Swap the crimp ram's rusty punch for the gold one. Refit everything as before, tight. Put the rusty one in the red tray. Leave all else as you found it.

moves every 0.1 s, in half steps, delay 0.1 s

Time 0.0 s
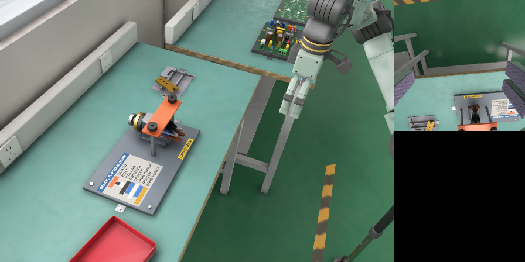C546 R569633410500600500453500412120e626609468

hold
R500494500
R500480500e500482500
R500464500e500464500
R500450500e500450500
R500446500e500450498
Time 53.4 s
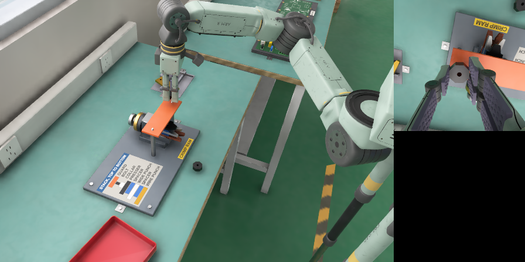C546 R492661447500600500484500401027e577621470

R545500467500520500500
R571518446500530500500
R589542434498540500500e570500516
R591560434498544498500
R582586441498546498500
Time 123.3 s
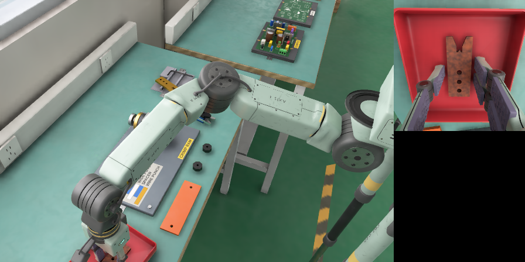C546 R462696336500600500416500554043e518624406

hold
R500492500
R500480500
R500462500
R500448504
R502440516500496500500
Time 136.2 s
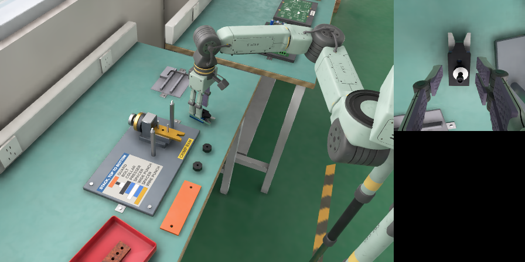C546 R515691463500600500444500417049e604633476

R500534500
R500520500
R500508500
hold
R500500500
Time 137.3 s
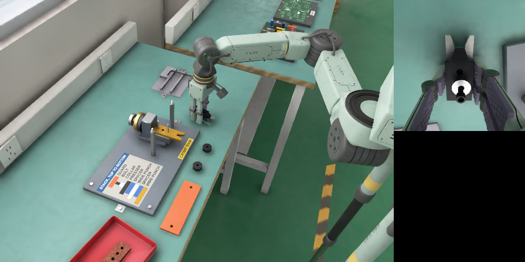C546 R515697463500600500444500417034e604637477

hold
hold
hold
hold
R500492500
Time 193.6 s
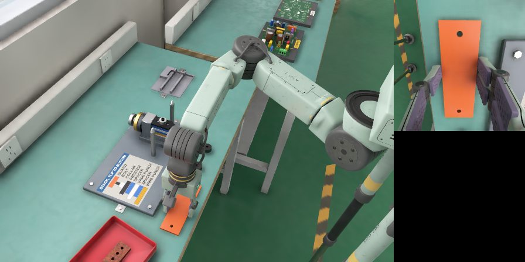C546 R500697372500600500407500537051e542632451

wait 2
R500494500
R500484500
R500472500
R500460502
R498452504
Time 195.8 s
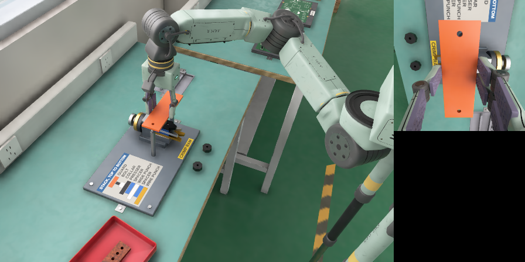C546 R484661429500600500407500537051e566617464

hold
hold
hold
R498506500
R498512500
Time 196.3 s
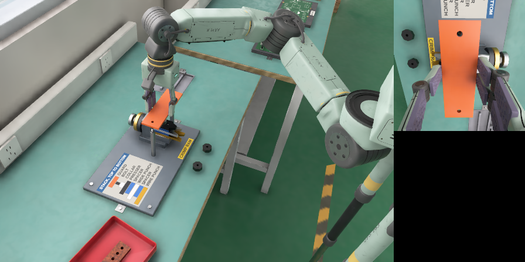C546 R484661429500600500407500537051e566618464

R500522500
R500526500
R500526500
R500522500
R500516500
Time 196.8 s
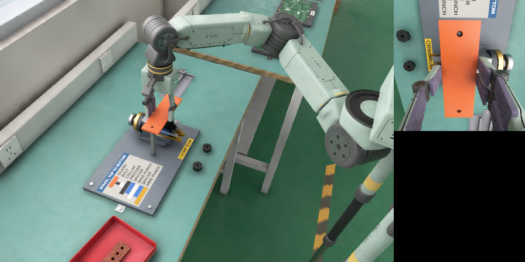C546 R484667429500600500407500537051e566621465

R500512500
hold
hold
R500502500500500500515
hold
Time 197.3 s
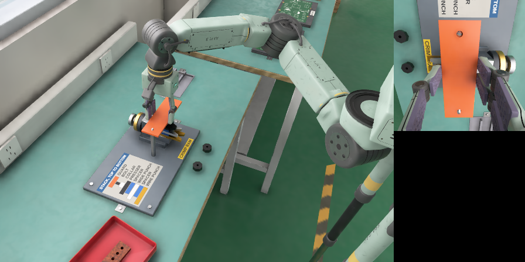C546 R484668429500600500407500537052e566621465

hold
hold
R500498500
R500492500
R502482500
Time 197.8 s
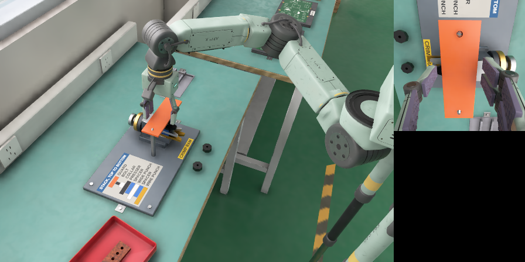C546 R484668429500600500407500537066e566621465

R506468499500496500500
R514460498500490500500
R540470498500474500500
R568486495500456500476
R598510493500436500500
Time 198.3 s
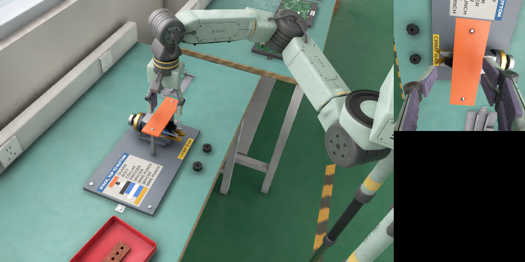C546 R492661429499600500402499520066e572619467

R612530492500424498500e592510532
R610552492500418498500e592522530
R596570492500416498500e579542528
R570590492500418498500e553568524
R544596495500426498500
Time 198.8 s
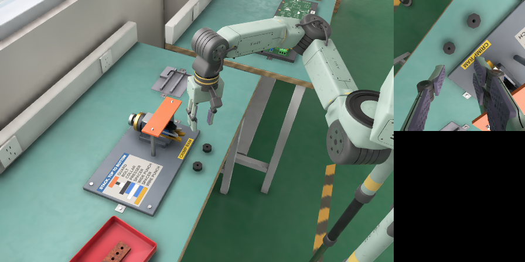C546 R516675427499600500412499452042e592628475

R524578497500444498500
R512552499500464498500
R504526500500484500500
hold
R500500500500500500500
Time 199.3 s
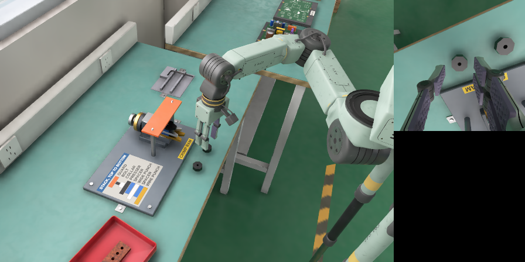C546 R520688426500600500430500429042e595637476

hold
hold
hold
R500510500
R500522498500502500500
R502536498
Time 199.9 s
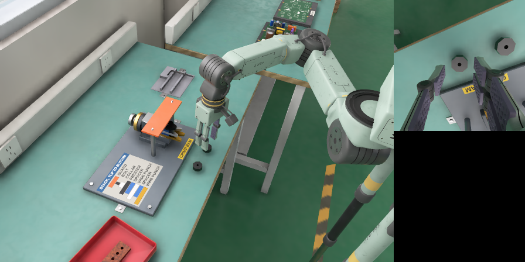C546 R520690426500600500430500429042e595638476

R500542500500502500500
R500534500
R500520500
R500508500
hold
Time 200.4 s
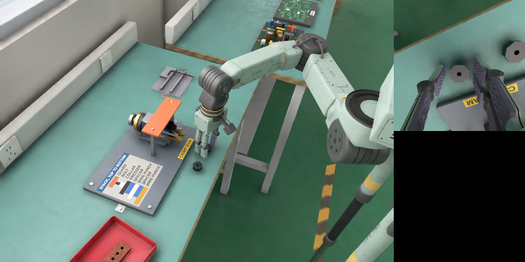C546 R520696426500600500429500429042e595641476

hold
R500500500500500500477
hold
hold
hold
hold
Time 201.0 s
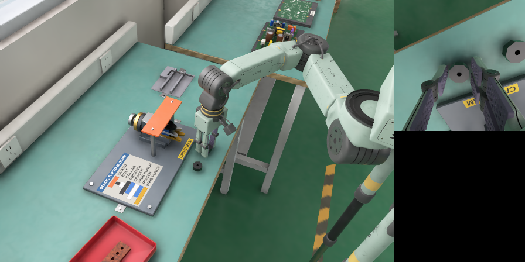C546 R520697426500600500429500429027e595641476

hold
hold
hold
hold
R500500500500500500490
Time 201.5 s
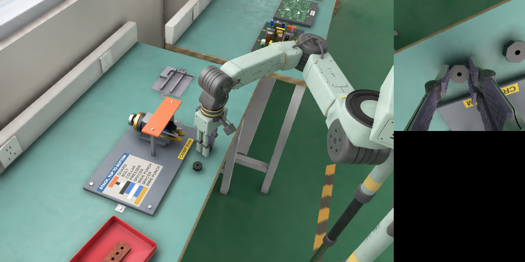C546 R520697426500600500429500429027e595641476

hold
hold
hold
hold
R500492500
R500482500
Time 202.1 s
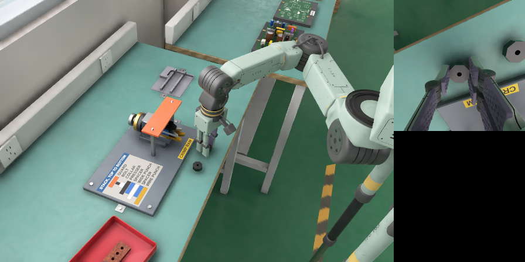C546 R520696426500600500429500429027e595641476

R500468500
R500458500
R498444502500496500500
R492434505500488500500
R478416517500468500500e485452492
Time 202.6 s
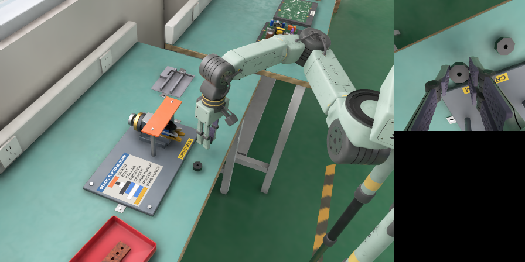C546 R519684427500600500432500427027e594635476

R461406528500450500500e478434486
R439406545500436498500e472420481
R420416559502428500500e453434477
R409444568502428500500e442474482
R407466570502432502500
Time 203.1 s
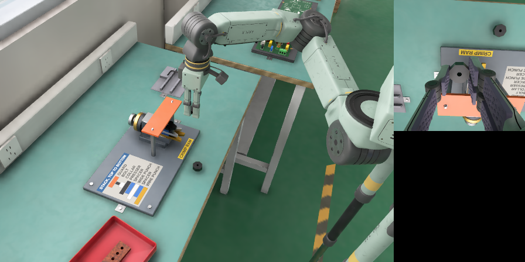C546 R503663439501600500479500402027e585620472

R424484559500446502500
R450494538502466502500
R474500521502482502500
R491502507
hold
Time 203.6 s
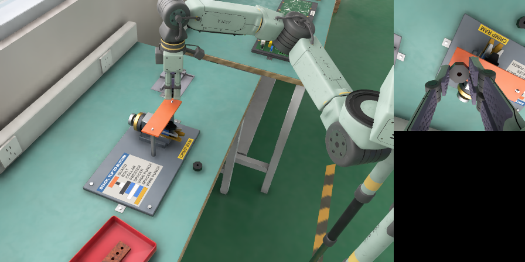C546 R491660448500600500508500400027e576622469

hold
R500506500
R500514500
R500522500
R500526500
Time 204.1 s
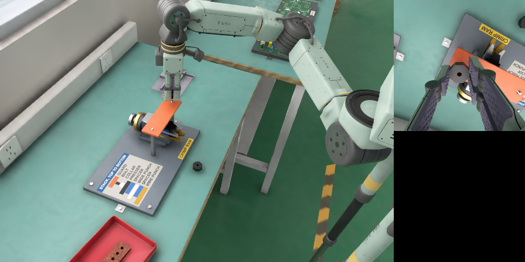C546 R491663447500600500508500400027e576623470

R500520500
R500512500500508500500
R502504500500548500500
R500504500500594500500
R500504500500620500500
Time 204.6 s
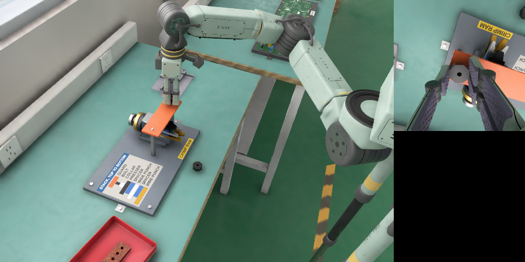C546 R491665447500600500477500403027e577623470

R500504500500628500500
R500504500500626500500
R500504500500626500500
R500504500500626500500
R500504500500626500500
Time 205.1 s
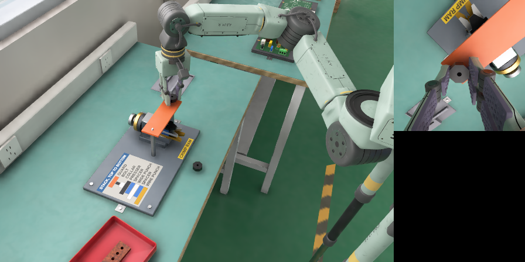C546 R491665447500600500403500477027e578616469

R500504500500628500500e509464489
R500504500500626500500e505480493
R500504500500626500500e502494498
R500504500500626500500e502500500
R500504500500626500500e500506502
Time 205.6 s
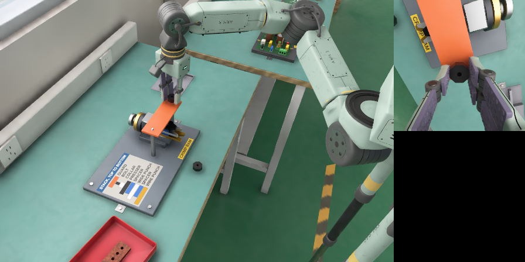C546 R491665447500600500436500577027e579612467

R500504500500628500500
R500504500500628500500e502502502
R500504500500626500500e502502502
R500504500500626500500e500504502
R500504500500628500500e500504502
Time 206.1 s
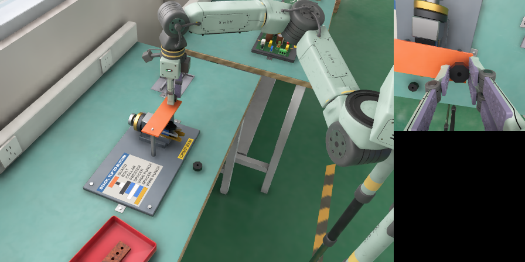C546 R491665447500600500542500591027e579612467

R500504500500624500500
R500504500500626500500e502504502
R500502500500628500500e502504502
R500502500500626500500e500506502
R500500500500624500500e502500500
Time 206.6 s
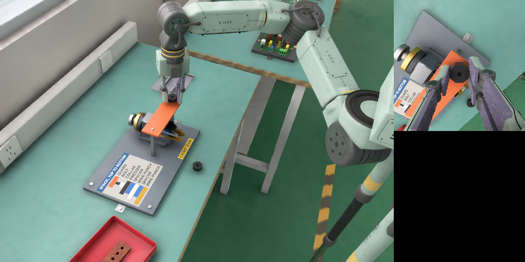C546 R491665447500600500600500504027e579612467

R500500500500626500500
R500498500500628500500
R500498500500618500500e505470489
R500496500500576500500
R500496500500530500500
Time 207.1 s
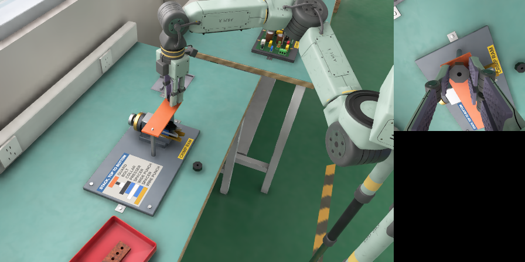C546 R491666447500600500559500419027e580607465

hold
hold
R500496500500496500510
R500496500500486500509
R500500500500448500500
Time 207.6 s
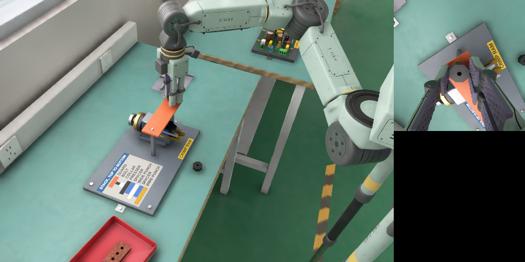C546 R491665447500600500560500420035e580607465

R500502500500408500500
R500502500500388500500
R500502500500382500500
R500502500500382500500
R500500500500382500500
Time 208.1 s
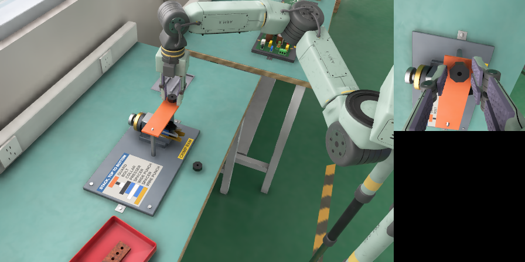C546 R491665447500600500600500501036e579614468

R500500500500382500500
R500500500500380500500e493534509
R500502500500380500500
R500502500500382500500
R500502500502380500500
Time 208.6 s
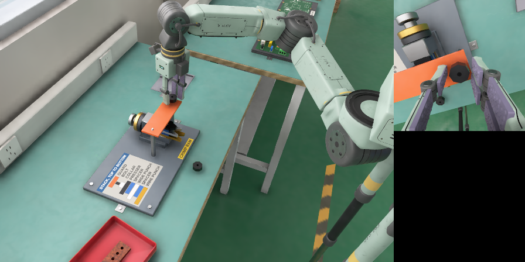C546 R491665448500600500549500587036e577622470

R500500500502382502500e504494500
R500500500500382500500
R502500500500380500500
R500500498500382500500e498502500
R500502500500384500500e502490498
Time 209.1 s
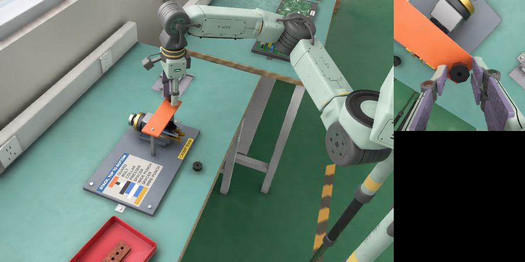C546 R491666447500600500450500586036e577623470

R500500500500382500500
R500500500500380500500e496506500
R500500500502382500500e500492498
R500500500502380500500
R500500500500380500500
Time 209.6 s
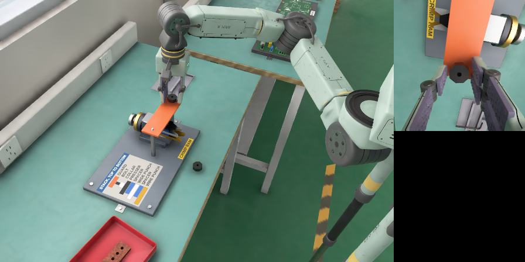C546 R492665447500600501400500500036e577622470

R500500500500386500483e500508502
R500502502500422500500
hold
R500500500500532500500
R500500500500588500500
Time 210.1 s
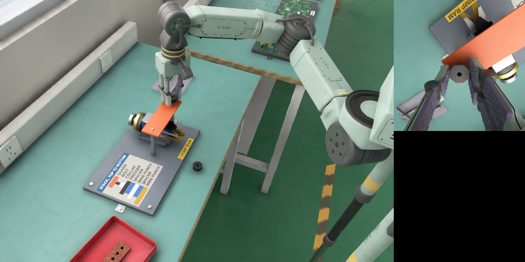C546 R491666447500600500411500454027e577623470

R500500500500618500500e505468493
R500500500500622500500
R500500500500622500500
R500500500498622500500
R500500500498624500500
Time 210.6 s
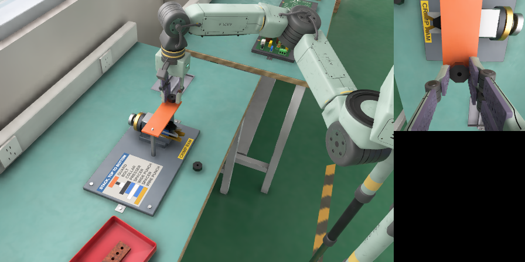C546 R491666447500600500417500555027e579615468

R500500500498624500500
R500500500500622500500e500492496
R500500500500624500500
R500500500498624500500e500500500
R500500500498624500500e500504502
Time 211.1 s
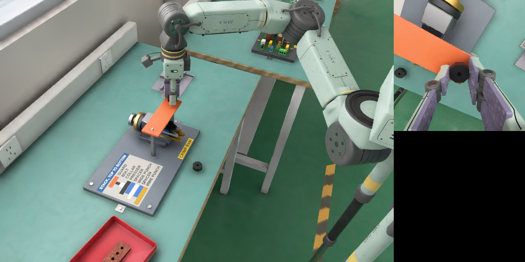C546 R492666447500600500509500600027e579611467

R500500500498626500500e500504502
R500500500498626500500e500510504
R500500500500622502500
R500500500500624502500e502502502
R500500500500622502500e502504502
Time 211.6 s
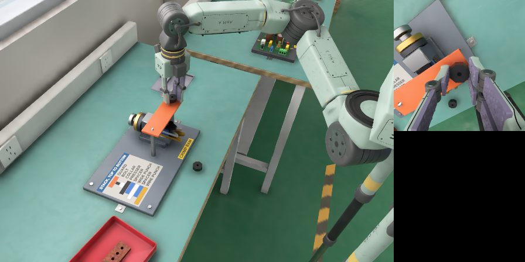C546 R491666447500600500593499537027e579612467

R500500500500622502500
R500500500500622502500e502502502
R500500502500626502500
R500500500500626502500e506488497
R500500500500616502500
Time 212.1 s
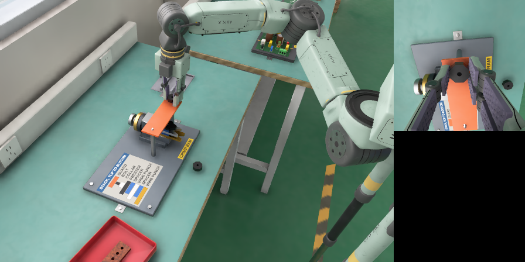C546 R491666447500600500576500436027e579610467

R500500500500576502500
hold
R500500500500506500500
hold
hold
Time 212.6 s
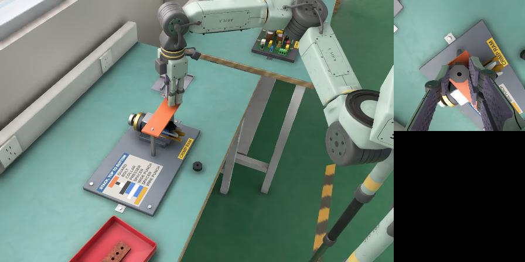C546 R491666447500600500550500414027e580608466

R500500500500496500510
R500500500500484500509
R500500500500446500500
R500500500500408500500
R500502500500388500500
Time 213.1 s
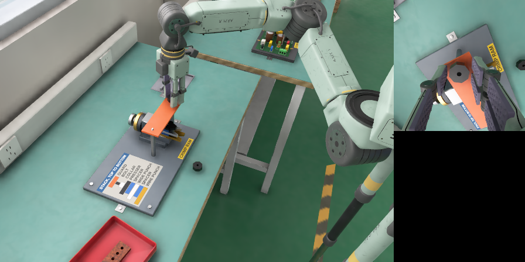C546 R491666447500600500577500436036e579611467

R500502500500382500500
R500500500502382500500
R500500500500382500500e493534509
R500500500500382500500
R500500500500380500500
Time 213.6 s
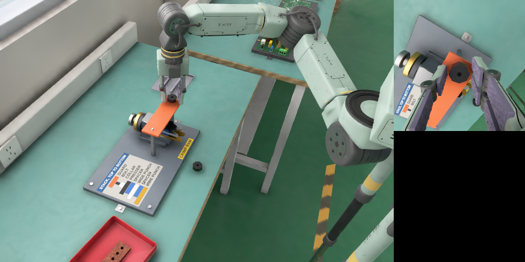C546 R491666447500600500594500534036e578619469

R500500500500378500500
R500500500500380500500
R500502500500380500500e502504502
R500500500500380500500
R500498500500380500500e500500500
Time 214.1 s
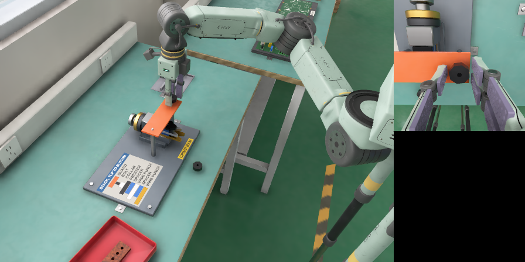C546 R491666447500600500527500596036e577622470

R500500500500380500500
R500500500500382500500e506492499
R500500500500380500500
R500500500500380500500
R500500500500380500500e500500500
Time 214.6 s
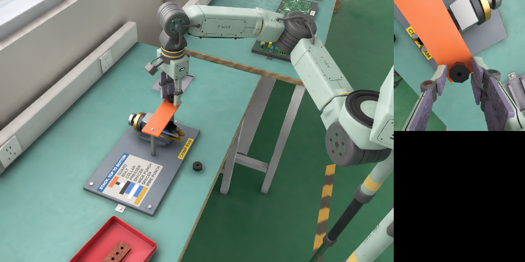C546 R491666447500600500422500563036e577623470

R500500500500382500500e504488498
R502500500502382500500
R500500500500380500500
R498500500500390500483e504492500
R500500500500422500500
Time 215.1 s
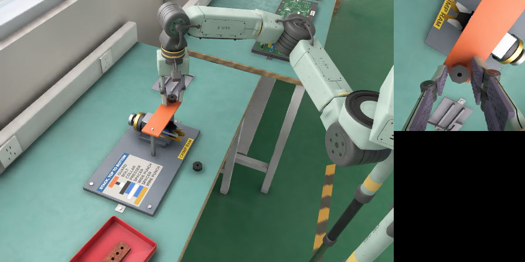C546 R491666447500600500406500466036e577623470

hold
R500502500500530500500
R500502502500586500500
R500502502500616500500
R500502500500622500500
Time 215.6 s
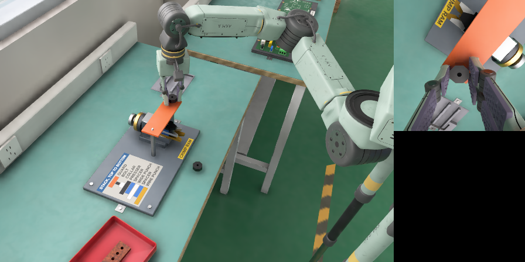C546 R491666447500600500400500496027e578619469

R500502500500624500500e509466491
R500502500500622500500
R500502500500620500500
R500502502500620500500e502498500
R500502500500622500500
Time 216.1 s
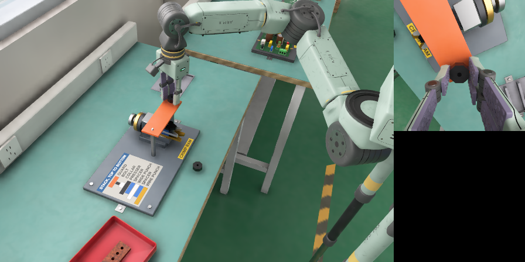C546 R491666447500600500441500581027e579612467

R500502500500622500490e502504502
R502502500498620500500e502504502
R502502500498624502500
R502502500500622502500e502502502
R500502500500620500500
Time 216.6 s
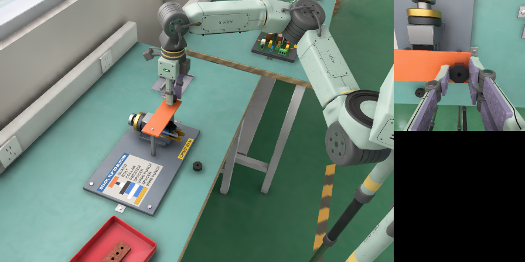C546 R491666447500600501552500585027e579611467

R500502500498622500500e500506502
R500502500498622500500e500508504
R500502500498620500500e500504502
R500502500498620500500e500508504
R500502500500620500500e502504502
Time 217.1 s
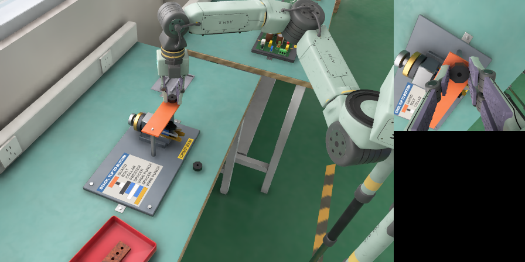C546 R491666447500600500600500506027e579612467

R500502500500622502500
R500502500500622502500
R500502500500614500500
R500502500500574500500
R500500500500532502500
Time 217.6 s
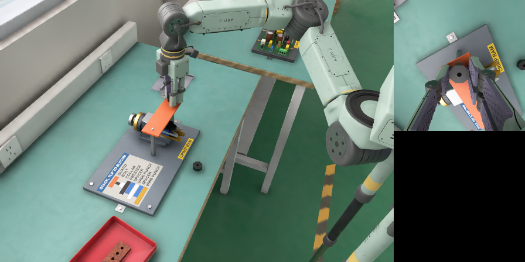C546 R491666447500600500554500416027e580606465

hold
hold
R500500500500496500510
R500500500500484500509
R500500500500446500500
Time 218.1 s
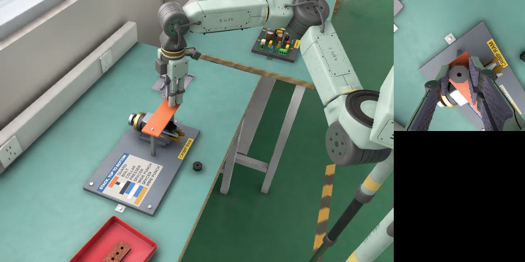C546 R492666447500600500555500417033e580607465

R500500500500408500500
R500500500500386500500
R498500500500384500500
R500500500500382500500
R500502500500380500500e493536511
